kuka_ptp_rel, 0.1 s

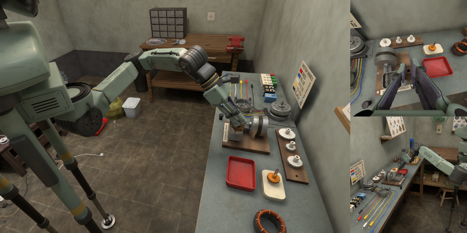R joints -35 99 68 118 -88 -66 150, 673 -311 133, 36 -59 -72, -86 -52 0, 12. Torso joints 571. Base. Camera 243 -603 524, 41 67 -62, 84 -55 -4

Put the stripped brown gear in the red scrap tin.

PTP_REL {A1 2.75, A2 1.63, A3 0.73, A4 0.96, A5 2.49, A6 -0.78, A7 -6.17}
GRIP(0.0)
